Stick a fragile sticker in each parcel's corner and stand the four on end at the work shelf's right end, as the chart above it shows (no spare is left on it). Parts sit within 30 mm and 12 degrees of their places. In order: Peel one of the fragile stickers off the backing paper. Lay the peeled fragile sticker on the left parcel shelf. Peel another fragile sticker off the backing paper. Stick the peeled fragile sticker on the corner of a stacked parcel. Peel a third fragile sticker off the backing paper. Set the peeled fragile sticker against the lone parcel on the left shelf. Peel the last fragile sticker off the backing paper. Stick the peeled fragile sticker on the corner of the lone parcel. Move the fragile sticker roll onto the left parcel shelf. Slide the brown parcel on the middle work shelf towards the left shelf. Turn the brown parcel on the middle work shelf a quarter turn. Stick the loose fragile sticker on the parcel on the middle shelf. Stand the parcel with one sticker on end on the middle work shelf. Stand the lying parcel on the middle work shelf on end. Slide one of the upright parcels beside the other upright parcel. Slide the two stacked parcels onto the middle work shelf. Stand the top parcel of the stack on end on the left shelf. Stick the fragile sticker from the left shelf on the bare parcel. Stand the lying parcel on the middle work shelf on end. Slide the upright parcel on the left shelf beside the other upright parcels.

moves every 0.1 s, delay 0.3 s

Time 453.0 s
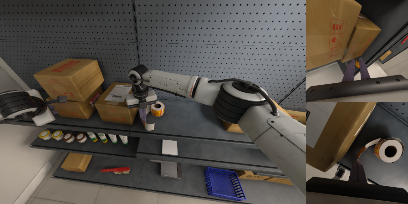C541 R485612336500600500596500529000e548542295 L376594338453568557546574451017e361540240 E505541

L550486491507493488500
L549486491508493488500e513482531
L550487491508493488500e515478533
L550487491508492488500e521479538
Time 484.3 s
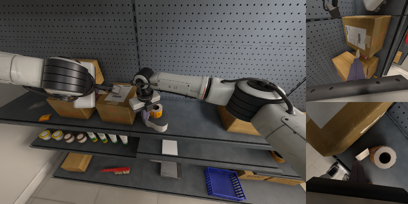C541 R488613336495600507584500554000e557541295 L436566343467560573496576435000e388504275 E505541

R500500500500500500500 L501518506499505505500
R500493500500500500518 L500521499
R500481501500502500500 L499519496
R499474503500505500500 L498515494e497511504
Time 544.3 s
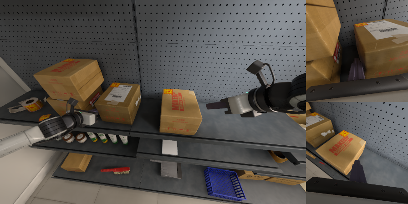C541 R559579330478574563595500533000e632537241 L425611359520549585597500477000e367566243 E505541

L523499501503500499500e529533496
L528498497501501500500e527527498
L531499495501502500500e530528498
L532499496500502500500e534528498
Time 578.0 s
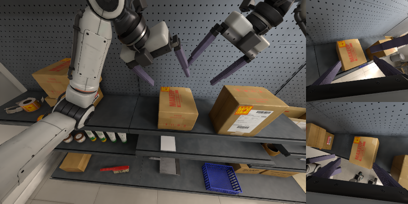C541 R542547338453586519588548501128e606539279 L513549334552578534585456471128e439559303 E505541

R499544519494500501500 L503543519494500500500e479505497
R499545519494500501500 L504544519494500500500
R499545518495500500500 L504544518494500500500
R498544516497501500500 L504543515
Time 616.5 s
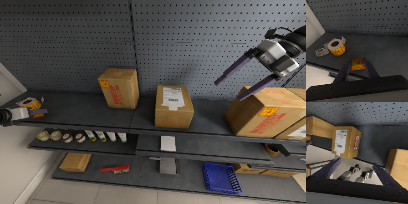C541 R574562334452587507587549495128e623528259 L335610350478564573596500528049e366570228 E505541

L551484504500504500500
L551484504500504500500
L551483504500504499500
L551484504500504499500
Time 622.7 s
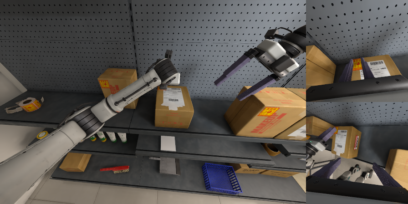C541 R574563334452587507587549495128e623528259 L512579376506564576600500492030e445568300 E505541

hold
hold
L500500500
R497501501 L500500498499500499540
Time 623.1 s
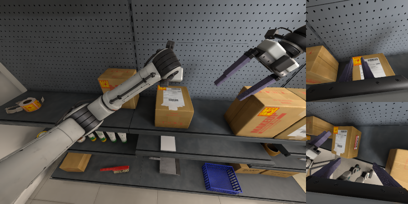C541 R574562334452587507587549495128e623528260 L512571368506564576600500492030e445565301 E505541

R483504505498500500500 L500501491493503496540
R467508510497500500500e487497518 L499503484488505493540
R457511514497500500500e483496521 L498503481486506492540
R453512515497500500500 L498502479485506492540
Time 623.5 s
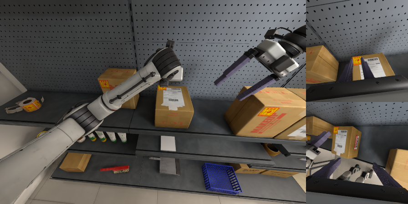C541 R574563334452587507587549495128e622528260 L512571368506565576600499492030e445565301 E505541

R452512515497500500500 L500501479485506492540
R454511515497501501500 L499501480486506492540
R461509513498501501500 L499501480486506491521e489499501
R470507509499500500500 L499500479485505491500e485495502
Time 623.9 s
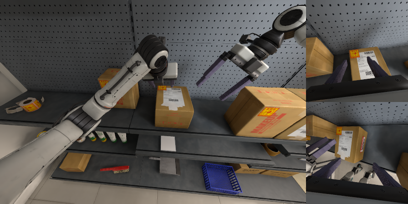C541 R557567339452588502587548493128e615527269 L511572360520577560598486485087e442567300 E505541

R484504505 L500499478485506492500e485494502
L506496473486509491500e487496501
R498504506500503500500 L509494470486510490500e487498500
L509492472488511490500e488498500
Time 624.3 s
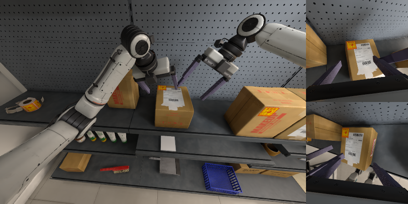C541 R540571344451587499587548492127e605528279 L509573352534585541594470484125e437567300 E505541

L508493482494509493500e493499500
hold
hold
L500500500500501499500
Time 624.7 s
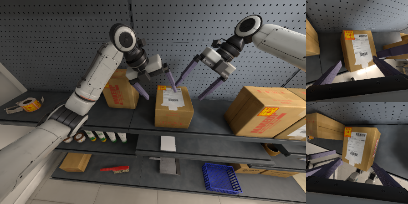C541 R539570344449586497586551494127e604528279 L508573343545587519589456487125e431566300 E505541

hold
hold
hold
R502499500 L500501500
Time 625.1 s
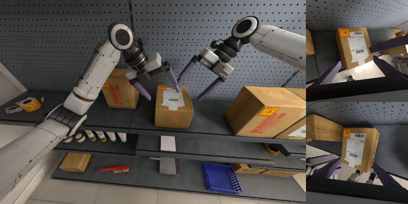C541 R538571345451587499587549491128e604528280 L510571340550585516587453483128e431566300 E505541

L501502501
hold
L500500500
hold
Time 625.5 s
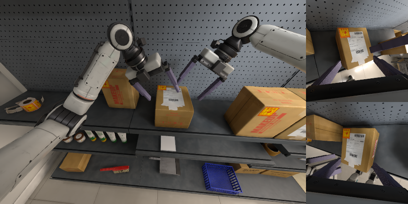C541 R538571345451587499587549491128e604528280 L510571340550585516586453483128e430566300 E505541

hold
R499508506 L502508506e496498500
R498520515 L505520515e493499499
R497530523 L506529522e497504498
R496533525 L507533524
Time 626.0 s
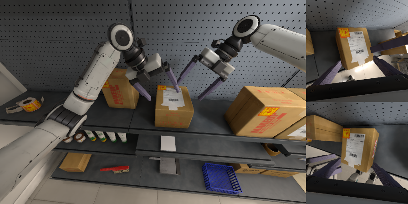C541 R539571345451587499587549491128e604528280 L510572341550585516586453483128e431566300 E505541

R496531521 L507531520
R496528515e485511510 L506527514
R494520509e490506506 L507519507
R492509504 L509510502
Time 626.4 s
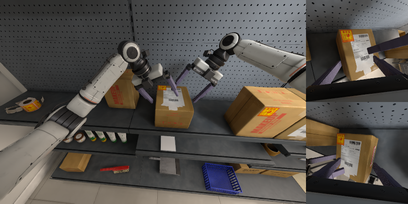C541 R537584354451587498587549491128e597533285 L513585350550585515586453483128e430567300 E505541

R490502501 L510502499
R489500500 L510500499
R490494500 L510494499
R490485500 L509486499
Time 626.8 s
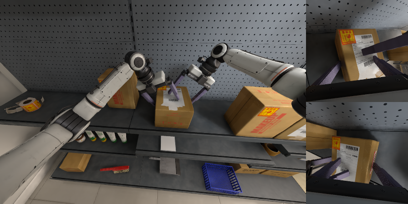C541 R534591358451587499587549491128e592536288 L516592353550585516586453483128e432570299 E505541

R490475499 L508476498
R490469496 L507471496
R490469495 L507472495
R490471496 L508475496
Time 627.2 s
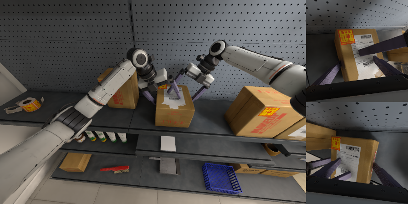C541 R534589358454589499588546491128e590535288 L517589353548586516587454484128e434568299 E505541

R490479497e499490499 L507482496
R490487497 L507490497
hold
hold
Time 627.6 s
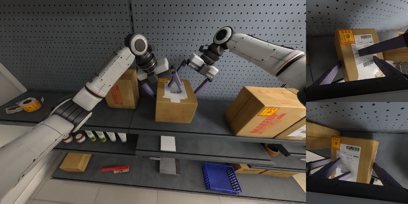C541 R534579357454589499588546491128e590531288 L517578352548586516588455484128e436562302 E505541

R484490498508500503500 L501494498508501497500
R478484497515500502500 L495490498516501496500
R475481495518500502500 L492488496519501496500
R475481495518499502500 L491488496520502496500
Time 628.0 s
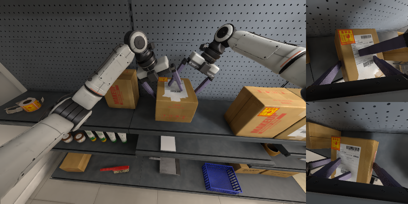C541 R533578357454589500589546491128e590529287 L517578352548586517588455483128e436561302 E505541

R476482496518499502500 L492489497520502497500
R476483496518499503500e516493487 L493489498519502497500
R479486495518499503500 L495492498519502497500
R481490495518499502500 L498495499519502496500
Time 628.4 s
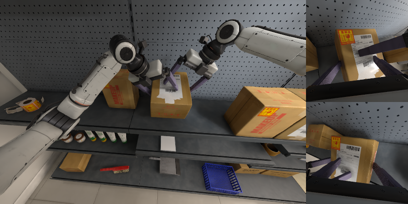C541 R527572356457587525590544504128e600527282 L510574351550577540587459471128e425567299 E505541

R485495497518499502500 L501500500519502496500
R487500497518498502500 L504504502519502497500
R490504497518497502500 L506507502519502497500e489525480
R490505497518497502500 L507508502520502497500e491527477
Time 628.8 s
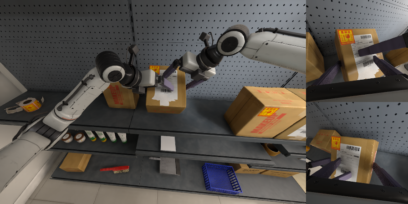C541 R522568356458577548591539515128e607524276 L505572352551562559586467461128e414573293 E505541

R490506497518497501500 L507508502520502497500e491525476
R490506496518497501500 L507507502519503497500e492523476
R490506495519497501500 L507507502519503498500
R490506495519497501500 L508506501520502498500
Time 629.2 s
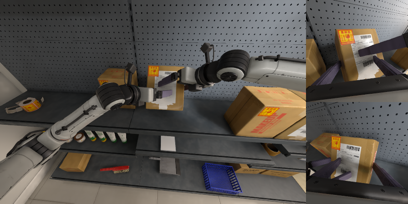C541 R521571357460562567591531526128e612527272 L505576353552542574585478453128e408583284 E505541

R490506495518496501500 L508506501520502497500
R490506495518496501500 L507506501520503497500
R490505494518496501500 L507506500520503498500
R490506496518496500500 L508506501519502498500
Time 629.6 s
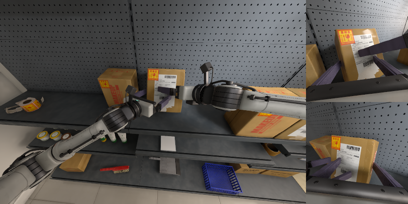C541 R522575357462542582592521533128e615538270 L505581355553520583585490448128e405593273 E505541

R491508507516496500500 L509509511517502498500
R492512517513496501500 L509513521514503499500
R492516522509495501500 L509516524509503500500
R492517520505496500500 L509517521505502500500
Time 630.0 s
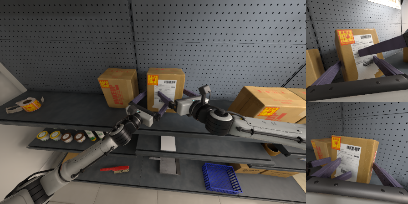C541 R522579357462519590593509537128e616554268 L505585357553495585585503447128e408604259 E505541

R492514511 L509515512
R492511503 L507512503
R496505498 L501506500
R503500497 L496501499
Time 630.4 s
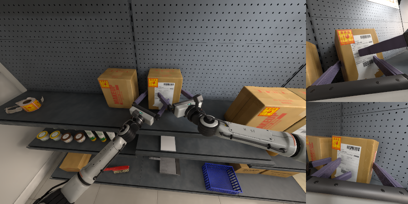C541 R522587367462510592592504538128e612565268 L506594368553486584585507447128e424612252 E505541

R507498493 L491500495
R509498488 L489498489
R504497476499499500500 L492497477499501500500
R500496465 L495495466
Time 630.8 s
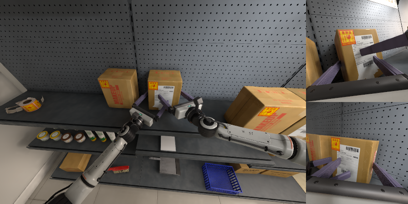C541 R523589367459509591591505540128e612567267 L505596368554485583584508446128e428614250 E505541

R498495460498500500500 L496495459499500500500
R498495460e511494487 L496495459498500500500e482499472
R497496463499500501500 L496496464e486499474
R498496470499500501500 L497496471e490499477
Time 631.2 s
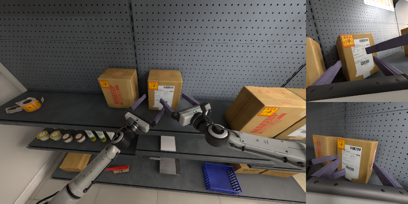C541 R524588355458510590591505541128e617566261 L502595356555486582584508446128e419613244 E505541

R499499483 L499497483500500500500e495499487
R499499495 Le499500495
L500501500
hold
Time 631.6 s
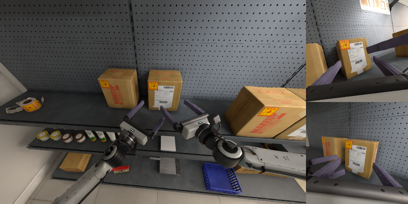C541 R524586340459512590591507541128e621564256 L500593342555488583584507445128e412613233 E505541

hold
hold
L500499500
hold
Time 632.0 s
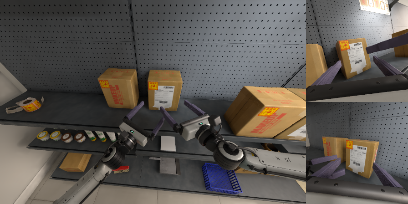C541 R523586340459512590591507541128e622564255 L500593341555488583584507445128e412613232 E505541

R499500500
hold
hold
hold
R511500498496506499500 L481500499495497501500
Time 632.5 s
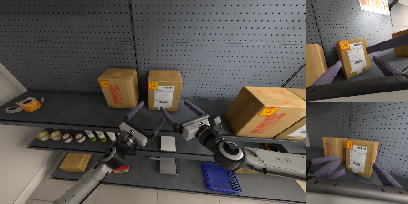C541 R523586340458512590591507541128e621564256 L500593341555488583584507445128e411613232 E505541

R522499496493512498500 L461501498491493503500
R525498494491513497500 L449501497489492503500
R527500494491513497500 L445502499488491503500e454470500
R528501495491514497500 L445503505489492503500e458468500
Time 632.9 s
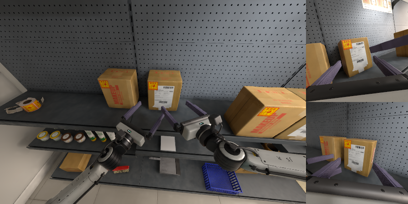C541 R526586339464516592593508535128e621564256 L494593341552493585585505448128e407611233 E505541

R529501496491514498500 L445503510490493503500e462465501
R533503500491514498500 L445503515492494503500e465463501
R539506505491514497500 L447503517493494502500e469462501
R543509511491512498500 L447504518493494502500
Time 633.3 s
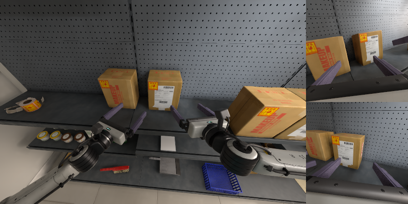C541 R538586337484530594599507514128e622561257 L470594342542510590591501458128e387598233 E505541

R545511516491511498500 L447504518494494502500
R546511517492510498500 L447504517494495502500
R544511517493510498500 L446504517493495502500
R538510514494509499500 L447504518493494502500
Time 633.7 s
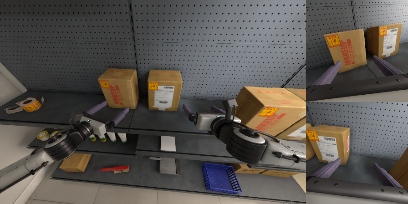C541 R556589340504543590600504494128e624557255 L447595349534521592594500466128e372580234 E505541

R529508511495506499500 L448504519494494502500
R516504506497503499500 L452504524495495502500
L459504531497496502500
R500500500 L472504540500497501500e507517520
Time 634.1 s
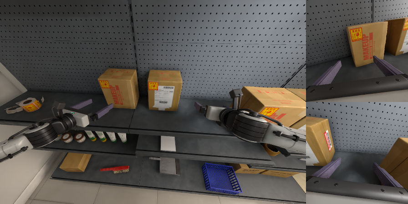C541 R574594347517552584598501480128e627553252 L423597357526531591596499473128e364562235 E505541

L485505545502499499500e512527527
L493506548503500499500
L492510549503498501500
L502508553504497500500
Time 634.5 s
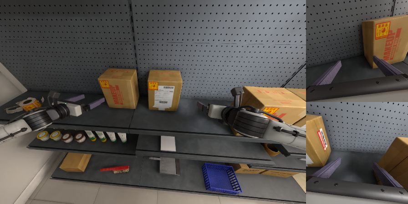C541 R576594347518553583598500479128e627553251 L408599372521534592597500477128e364558241 E505541

L505504541503498500500
L513500521
L520501506
L523502500
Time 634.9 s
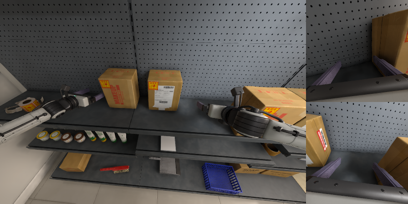C541 R576594347518553583598500479128e627553251 L406601392522529593597500477128e371566256 E505541

L525501498
L534500497e513523501
L543500497e518528503
L547500497e521526506
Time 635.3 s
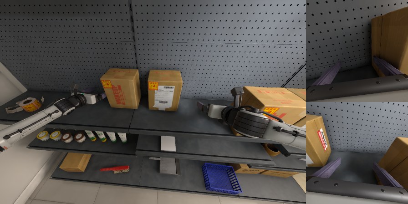C541 R576594347518553583598500479128e627553251 L414601395521528594598500478127e375570262 E505541

L547500497e523524507
L547499497e524523508
L550500497e526521510
L549499496e527519510
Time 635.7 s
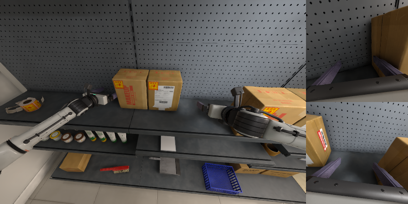C541 R576594347518553583598500479128e627553251 L431601394521529594598500478127e382580263 E505541

L549500496e529518510
L549500497e530517510
L548499497501500499500e532515510
L548499496e533513509
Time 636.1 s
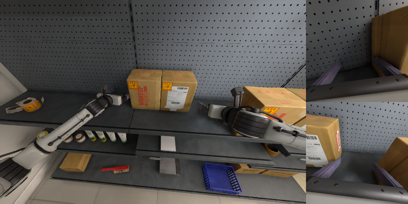C541 R576594347518553583598500479128e627553251 L450601393521529594598500478127e393589267 E505541

L548499496e534511509
L548500497e535510509
L549500497e536508509
L548500496e537506508
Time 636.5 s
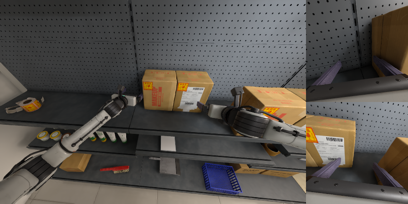C541 R576594347518553583598500479128e627553251 L470601392520528594598500479127e406595272 E505541

L548499496e537504507
L548499496e538502506
L548500495
L548500495
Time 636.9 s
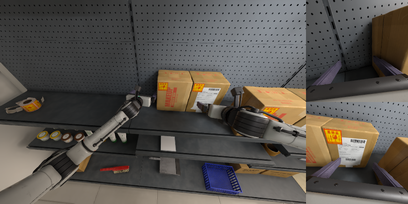C541 R576594347518553583598500479128e627553251 L489601391520528594598500479127e422599275 E505541

L548500495
L544499496
L538499496
L523499497
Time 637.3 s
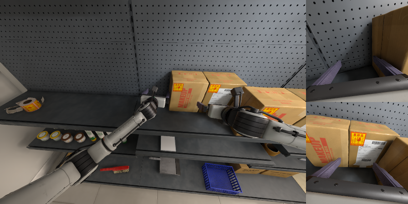C541 R576594347518553583598500479128e627553251 L509602389520528594598500479127e438599278 E505541

hold
hold
hold
L484499499
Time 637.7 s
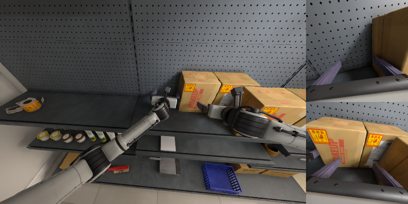C541 R576594347518553583598500479128e627553251 L521601388520528594598500479128e449597279 E505541

L467498498
L456496496499500501500
R497500501 L453493494498500501500e462506494
R482501502501500500500 L452490492496500501500
R464502504503500500500e480510531 L452487490495500501500
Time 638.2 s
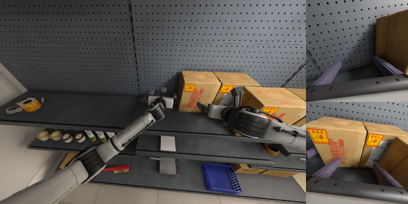C541 R576594347518553583598500479128e627553251 L514601387521528594598500478128e443598278 E505541

R452504505503500499500 L452485488494500501500
R448504506504501499500 L451485487493499502500
R446504505504501499500 L452485488494499502500
R446504505504500499500 L452485488494500501500e463487494
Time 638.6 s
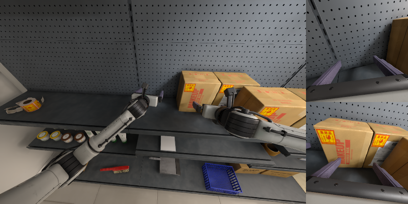C541 R568595348518551584598500479128e623555258 L494596384521533592598500478128e425599276 E505541

R446503505504499499500 L451485488493500501500
R446503507504499499500 L452485487493500502500
R450504515505500499500 L453484485494499502500
R457505524505500499500 L455484482493499501500e467480488
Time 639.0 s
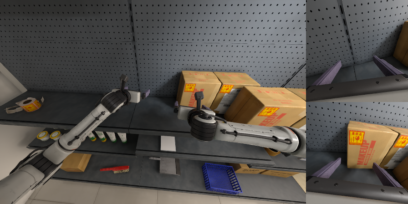C541 R545596351520546587598500478128e605563275 L472589378520542589598500478128e407594274 E505541

R471506535505499499500 L458483478492499501500e470480488
R484505544506499499500 L461481473492499502500e472478488
R492505548506499499500 L465480468492498502500
R494510553505498500500 L468481466491498502500
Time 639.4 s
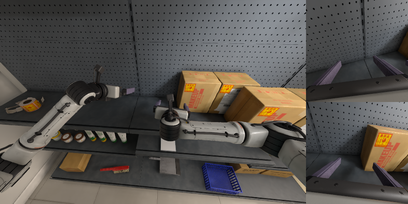C541 R523598357521540589597500478128e584568286 L452583371518551584598500479128e391585270 E505541

R502508548504498500500 L471482466490498502500
R507502533504498500500 L474479462491498502500
R514500518 L478481465492498501500e486480490
R520501506 L482486474493498501500
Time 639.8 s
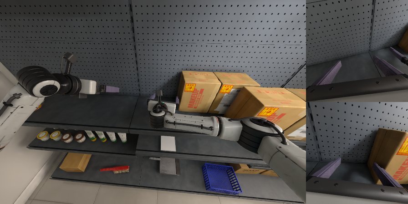C541 R518601377523531592597499476128e572568288 L436574357515561578598500481128e379575263 E505541

R524501500 L490493487
R532501499500500500500e528495495 L497497496
R540501499e534493492
R547501499
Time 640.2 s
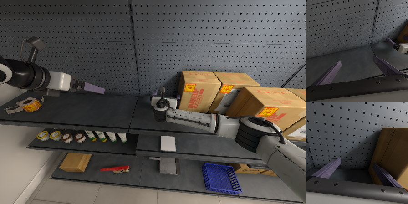C541 R522601386521528594598500478127e573568289 L426566343512570570599500483128e372565258 E505541

R549500499
R550500499
R551500499
R551500498
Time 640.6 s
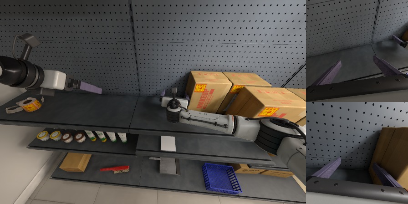C541 R537601385520528594598500479127e587566285 L425565341512571570599500484128e371565258 E505541

R550501498
R550500498
R550500498e528490479
R550500498e526488479
